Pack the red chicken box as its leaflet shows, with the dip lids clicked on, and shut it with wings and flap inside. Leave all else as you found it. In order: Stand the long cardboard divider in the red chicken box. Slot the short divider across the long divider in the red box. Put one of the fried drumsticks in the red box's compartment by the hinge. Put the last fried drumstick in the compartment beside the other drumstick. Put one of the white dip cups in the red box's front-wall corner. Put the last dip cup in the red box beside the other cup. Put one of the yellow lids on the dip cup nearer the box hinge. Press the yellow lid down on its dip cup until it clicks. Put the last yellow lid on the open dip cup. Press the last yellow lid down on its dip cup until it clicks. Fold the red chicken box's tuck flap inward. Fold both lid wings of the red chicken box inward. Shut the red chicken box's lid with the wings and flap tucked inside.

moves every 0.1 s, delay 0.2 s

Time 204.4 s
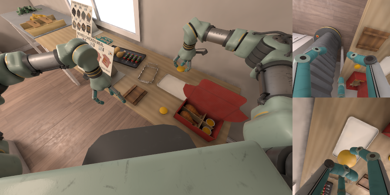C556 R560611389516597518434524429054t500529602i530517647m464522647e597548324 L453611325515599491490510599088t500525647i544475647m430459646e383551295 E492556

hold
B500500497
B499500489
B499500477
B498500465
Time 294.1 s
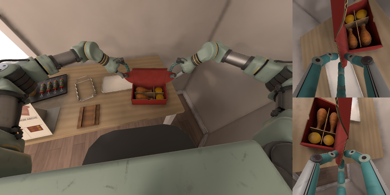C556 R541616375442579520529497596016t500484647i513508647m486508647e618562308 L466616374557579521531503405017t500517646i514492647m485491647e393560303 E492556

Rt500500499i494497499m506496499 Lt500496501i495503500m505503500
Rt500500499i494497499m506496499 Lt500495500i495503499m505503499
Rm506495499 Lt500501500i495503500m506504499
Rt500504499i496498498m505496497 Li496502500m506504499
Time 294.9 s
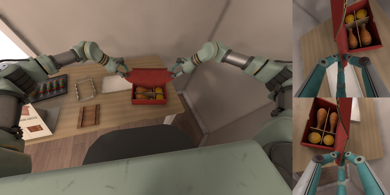C556 R541616375442579519529497596001t500488646i505502646m493505647e618562308 L466616374557579521531503405003t500513647i506497647m493495647e393560303 E492556

hold
Rm518489487 Lt500485492i483510487
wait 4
R500497498
hold
hold
R500498495500503501500e502497498 L498499495500497499500
R500498491499507502500 L499499491499493498500
R500499485497512503500 L499500485497488497500
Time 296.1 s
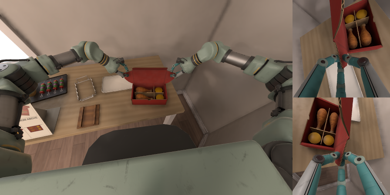C556 R541616375442579519529497596000t500489646i505502646m494504646e618562307 L466616374557579521531503405000t500510646i505497646m494495646e393560303 E492556

R500500481496515504500 L499501480496485495500
R498501479495517505500 L500502478495482495500
R496500479495519506500 L502502479495481494500
R493500481495519506500 L505502481494481494500
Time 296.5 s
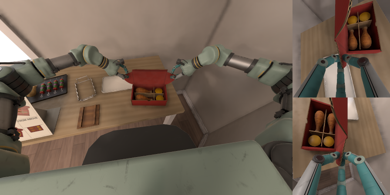C556 R541617371443578524541501591000t500489646i505502646m495505646e621562304 L466617370557578526543499409000t500510646i505498646m494495646e389560300 E492556

R491501483494519505500 L508502482494481494500
R489501485494519505500 L510502484494481494500
R487502486494519506500 L512502485494481494500e499502499
R485502487493519507500 L513503487493482493500
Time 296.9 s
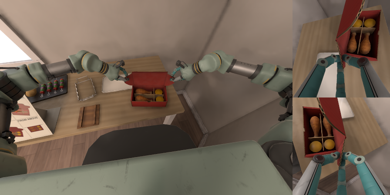C556 R540617366444577532559509580000t500490646i505502646m495506646e624563300 L467617365555576534561491421000t500510646i505497646m495494646e385561297 E492556

R484503488493518508500 L514504488492482493500m517512488
R484503490492517508500 L514504489492483492500
R484504491492516508500 L515505490491483492500
R484505492491516509500 L515506490492484491500
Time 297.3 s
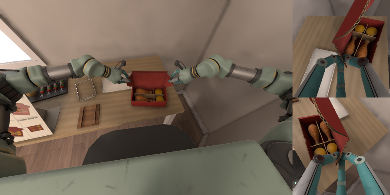C556 R537617363446575539574519565000t500489646i504504646m494505646e625564299 L470617362553575540575481437000t500510647i505496645m494495646e384562296 E492556

R484506491492514509500i483488487 L514507490492486491500
R487509489496511507500 L511510488496489492500t500484491
R490512486500506506500 L509513486499494494500
R493515484504502504500 L507516483504498496500i484514488
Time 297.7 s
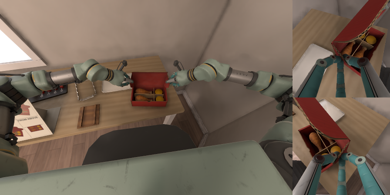C556 R534618360447574542582531549003t500488646i504506646m494506647e625567299 L474618360552573544583469453002t500511647i504493645m494494646e384566296 E492556

R494518483507499503500 L505519482506501497500
R495521483508498503500 L505521482508502497500
R496523485508497503500 L504523484507503496500
R496524486506497504500 L504525486506503496500
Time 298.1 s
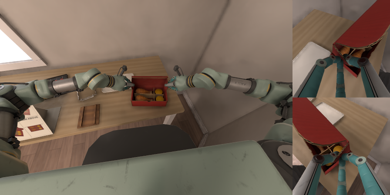C555 R533622356446569548583531547004t500488647i504507646m494507646e626571297 L475622356553569550584468455004t500512647i504492646m494493646e383572293 E492556

R496525488504497504500 L504525488504503496500
R496525489 L504525489502503496500
R497523491500498504500 L503523491
R497518493 L503518492499502497500
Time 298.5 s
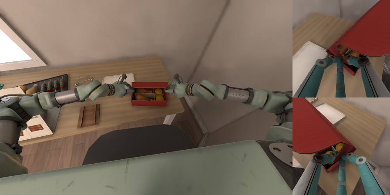C555 R533628353444564553581530550005t500486647i504508646m494507646e628576292 L475629352555563554582469452005t500513647i504492646m494493646e381581288 E492556

R497511495 L502511495
R498501498499498501500 L502501498499502499500
R498491502499498499500e499490508 L502491502499502500500
R499484504498497498500 L501485504498502501500
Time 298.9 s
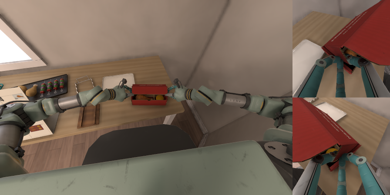C556 R533633351442562553581531550005t500486647i504508646m494506646e628580289 L475633350556562555582468452005t500513648i505492646m494493646e381586284 E492556

R499480507497497498500 L501481506497502502500
R499481506497498499500 L501481506
R498484505497498500500 L501484505497502501500e501479512
R498489502498498500500 L501489502
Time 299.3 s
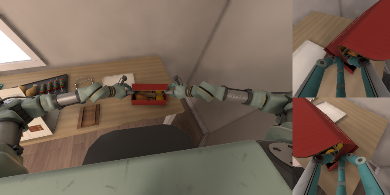C556 R533629352444565551581530550005t500486647i503507645m492505647e628577291 L475629351555565553583469453004t500513648i503493645m493494647e381583286 E492556

Lm520511486
hold
Rm521490486
hold
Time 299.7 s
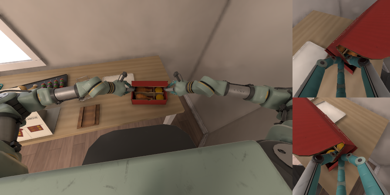C556 R533626353445567549581530550005t500486647i502506645m492505647e627573293 L475626352554567552583469453004t500513648i502493645m492494647e382577289 E492556

hold
Rt500518490m520488486 Lt500505499i499500500m501500500
Li500501500
Lt500505499i500501500m501500500
Lt500506499i500501500m502500499
Lt500506499
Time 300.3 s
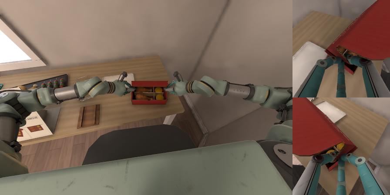C556 R533626353445567549581530550004t500486647i502506645m492505647e627573293 L475626352554566551582469453008t500517647i502492645m490494647e382577289 E492556

Lt500508500
Lt500510501
Lt500511501
Lt500511501
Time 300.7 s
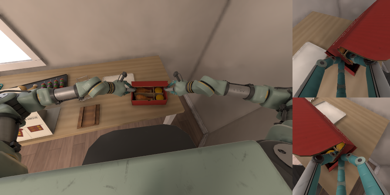C556 R533626353445567549581530550004t500486647i502506645m492505647e627573293 L475626352555566551582468452014t500524646i502492645m489494648e382577289 E492556

Lt500510500
hold
hold
hold
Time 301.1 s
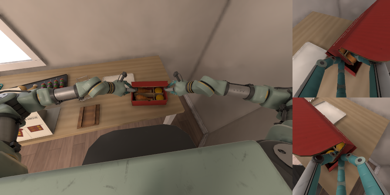C556 R533626353445567549581530550004t500486647i502506645m492505647e627573293 L475626352555566551582468452023t500538647i502492645m489494648e382577288 E492556

hold
Rt500495499i499500500m501500500
hold
Rt500495499i499500500m501500500
R500499498t500494499i499499499m502500499
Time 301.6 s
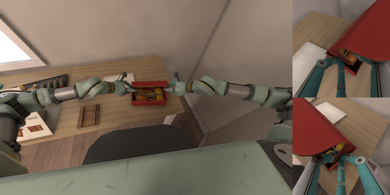C556 R533626353444567549581530550007t500484647i503506645m491505647e627573293 L475626352555566551582468452025t500541647i503492646m489494648e382577288 E492556

Rt500494499i499499499
Rt500492500
Rt500490501
Rt500489501
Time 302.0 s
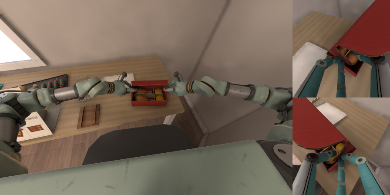C556 R533626353444566549580531551013t500476645i504507646m490506648e627573293 L475626352555566551582469452025t500541647i503491646m490494647e382577289 E492556

Rt500489500
Rt500492500
hold
hold
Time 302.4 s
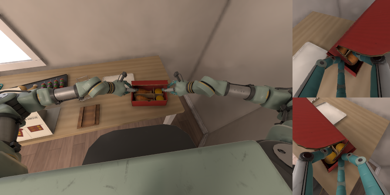C556 R533626353443566549580531551021t500463646i504507646m490506647e627573293 L475626352555566551582469452025t500541647i503491646m490494647e382577289 E492556

hold
hold
R499499499
R499500499
L500499499
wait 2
R500499499 L498499499
R502499499 L497499499
R505499499 L494500499
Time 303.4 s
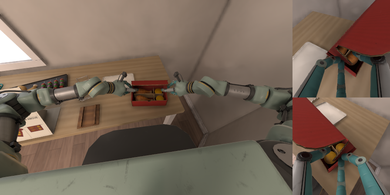C556 R533626353443566549580531551023t500460646i504507646m490506647e627573293 L475626352555566551582469452025t500541647i503491646m490494647e382577289 E492556

R507499499 L492500498
R508500498 L492500498i499501499
R506500498 L493499498t500499500
R504499498
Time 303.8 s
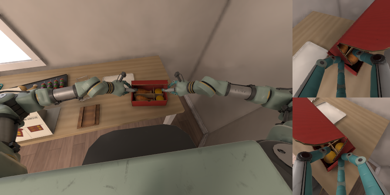C556 R534626353443566549580531551023t500460646i504507646m490506647e628573292 L474626352555566551582469452025t500541647i504492646m490494647e381577288 E492556

hold
L499499499
hold
hold
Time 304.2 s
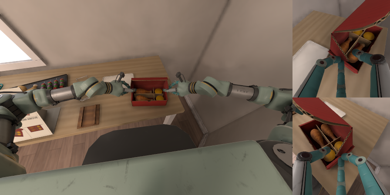C556 R536627353443566549580531551023t500460646i504507646m490505647e629572291 L472626352555566551582469452024t500540647i504493646m490494647e379577287 E492556

R500499496499501499500 L499499495499500501500t500499500
R500498492498501498500 L499498492498500503500
R501498486497501495500 L498498485497499506500
R503497481495501492500 L497497480496498508500
R508496477493502489500 L493496476494497511500
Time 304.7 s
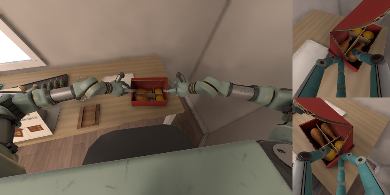C556 R536627352445568548581531550023t500460646i504507646m490505647e629572291 L472627351554567550582469453024t500539647i504493646m490494647e379576287 E492556

R513494476492503487500 L488494475492497513500
R516494477492503487500 L485494477492497514500
R515494481492502488500 L486494481492497512500
R510496487 L490496487495498508500
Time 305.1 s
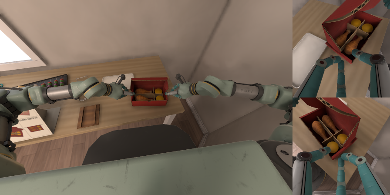C556 R539626345454577545585524546023t500460646i504507646m490505647e629570291 L469626344544577547587476457023t500539647i504493646m490494647e379572288 E492556

hold
hold
R500498499
hold
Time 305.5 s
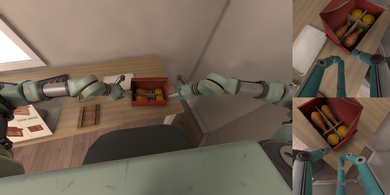C556 R543625341461583541588520544023t500460646i504507646m490505647e630567292 L466625340536583543590482460023t500539647i504493646m490494647e379567290 E492556

hold
R502491500502497498500t500507500i524510501m481511499 L496496506500503500500t500494500i500505501m505503500
R504481502503493497500t500498500i532514501m474515499 L492494517499506500500
R509464504506486494500t500488500i535517500m469518499 L485489534499512499500t500494499m506503499
R512451506508480492500t500478500i530516500m472516500 L482486548499517498500t500494500
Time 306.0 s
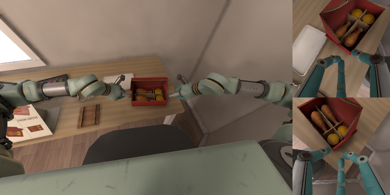C556 R543624341462583540587518545033t500464646i514510647m483510647e630567292 L466625341537583543589482459020t500536647i505495647m491495648e379567290 E492556

R513441510511475490500 L486487560499520496500t500495500
R509439514512473489500 L497490565500522495500t500495500i497501499
R497445522512472488500 L513497567500522495500t500494500
R483453531512472489500e482480532 L526503565501522495500t500495500
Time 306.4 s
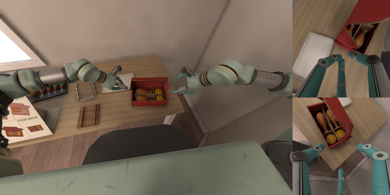C556 R547609344460583540577506564096t500443647i548528647m452528647e633559289 L461622356545583533580479444013t500529647i506497648m493497648e379561291 E492556

R468462540512473489500e470482547 L539510557501520495500t500495500
R460468545512474489500e463485553 L547516545501517495500t500495500
R453474544512475489500e457487554 L556520530501514496500t500495500
R449479539512475490500 L562523518502512496500t500495500
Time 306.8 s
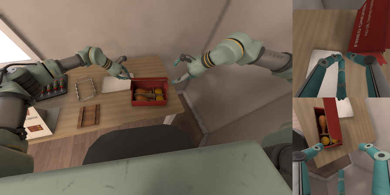C556 R541594354458582538554488584100t500442646i550529647m450529647e629552296 L469623376556580521563475427009t500523647i506497648m493497648e394564304 E492556

R445488528511477491500 L565526510502511497500t500495500
R444496517510480492500 L564526505502509497500t500495500
R451502507508484494500 L554526500501507498500t500495500
R462504502506489496500 L543523495501504498500t500495500
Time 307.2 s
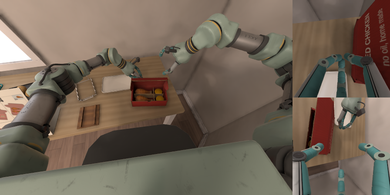C556 R525589366457582537527473592100t500442646i550529647m450529647e615548312 L489631383562577513551473418004t500516647i506497648m493497648e416571313 E492556

R476502499 L527518492501502499500t500495500
L517512491t500495500
L507505493t500494500
Lt500494500
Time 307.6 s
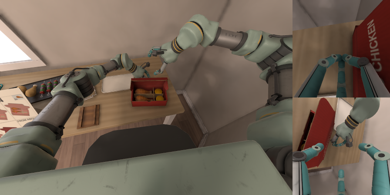C556 R513590367456582537514466593100t500442646i550529647m450529647e604548320 L503639382564576511546473416001t500510647i506497648m493497648e432577315 E492556

Lt500496497i493504496m508504496
L499499498t500496497m507504496
Lm507504496
Lt500495498m508504496
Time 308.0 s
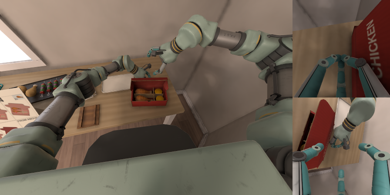C556 R513590367456582537514466593100t500442646i550529647m450529647e604548320 L505640382564576511546473415000t500508647i506496648m493496648e433578315 E492556

R499501497
R499504494
R500509491500499500500
R500513488 Lm507504496
R500514487 Li494504496
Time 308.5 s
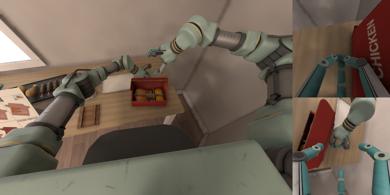C556 R513591367456582537514466593100t500442646i550529647m450529647e604548320 L505641382564576511546473415000t500508647i506497648m494497648e433578315 E492556

R500513486
R500512485
R500512483
R499513481 Lm506504496
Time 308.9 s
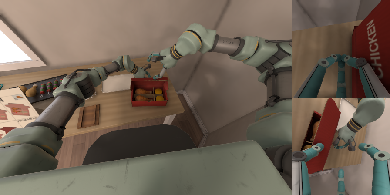C556 R513595364456582536513466593100t500442646i550529647m450529647e605551319 L505640382564576511546473415000t500508647i506497648m494497648e433578315 E492556

R499513481
R499513481
R500514482 Li495504496
R500516483t500497501
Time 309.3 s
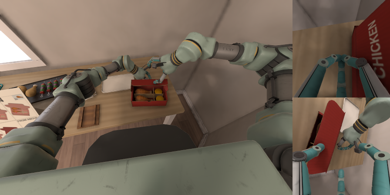C556 R513600359456582537514466593099t500444646i550529647m450529647e607553318 L505640382564576511546473415000t500508647i506497647m493497648e433578315 E492556

R500517484t500496501 Li495504497
R499517485t500496500 Lt500496498
R499517485
R499515486t500501500
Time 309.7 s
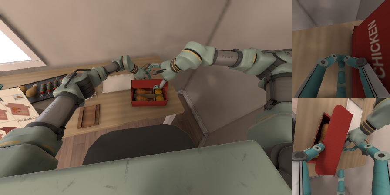C556 R514605354456582536514466593100t500442647i550529647m450529647e608556317 L505640382564576511546473415000t500508647i506497647m493497648e433578315 E492556

R499514488t500502500
R499509492m499496500
hold
hold
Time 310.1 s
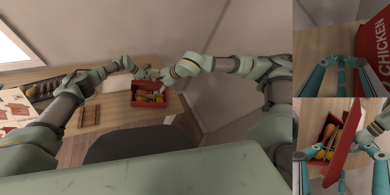C556 R514610349456582536513466593101t500441647i550529647m450531647e608560316 L505641382564576511546473415000t500508647i506497647m493497648e433578315 E492556

Rm499496500
hold
Rm499495500
R499499498
R498497498m498495500 Lm505503497
R496494499m498494501
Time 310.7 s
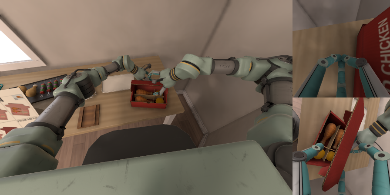C556 R514611349456582537513465593101t500442647i550529647m450531646e609560316 L505640382564576511546473415000t500508647i506497647m493497648e433578315 E492556

R492488501
R487483502m499495500
R479479503m501497500 Li495504497
R473478502m502500500
